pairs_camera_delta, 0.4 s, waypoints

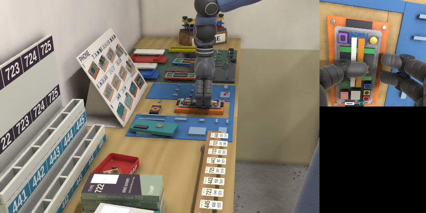R 157 -6 1527, 2 95 31, -13 31 -94, 18, tips 0 -19 154, 15 22 160, -15 21 160. Camera 657, -4 -91 -41

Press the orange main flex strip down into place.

position x=-1 y=+0 z=-4 rotation rx=-1.8 ry=-0.1 rz=-0.2 grip=+12 thumb thumb_x=+0 thumb_y=-12 thumb_z=+11 index index_x=+0 index_y=+0 index_z=+0 middle middle_x=+0 middle_y=+0 middle_z=+0
